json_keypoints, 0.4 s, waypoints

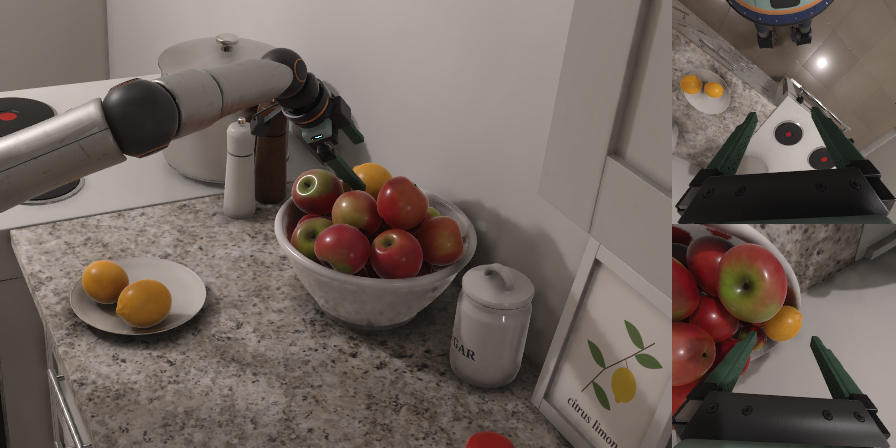R 594 -611 198, 55 -36 -76, 83 34 44, 80. L 347 -21 353, 0 0 -100, 0 100 0, 80. Camera -765 -993 920, 82 25 -51, 33 -94 7
{"right": {"points": [528.1, -568.1, 288.3, 552.5, -627.6, 175.4, 635.4, -594.1, 219.7]}, "left": {"points": [347.1, -21.0, 472.8, 347.0, 28.7, 352.7, 347.2, -71.3, 353.0]}}

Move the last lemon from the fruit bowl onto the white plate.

{"right": {"points": [548.3, -575.5, 262.1, 568.7, -634.1, 147.9, 653.5, -603.9, 191.3]}, "left": {"points": [347.2, -21.0, 472.7, 347.2, 28.7, 352.6, 347.4, -71.3, 352.9]}}
